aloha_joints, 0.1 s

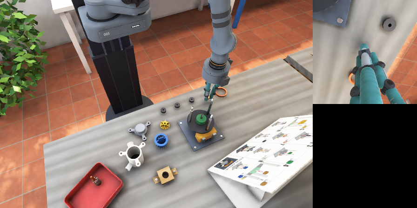R joints -50 18 59 102 -6 22 57, 478 321 875, 1 0 -100, -50 -87 0, 16. Torso joints 884. Base. Camera 894 -88 1581, -55 20 -81, 39 92 -4
[-0.877, 0.311, 1.029, 1.777, -0.109, 0.383, 1.002, 0.12, 0.884, 0.000, 0.000, 0.000]

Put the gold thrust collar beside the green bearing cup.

[-0.863, 0.299, 0.897, 1.817, -0.136, 0.498, 0.968, 0.07, 0.884, 0.000, 0.000, 0.000]
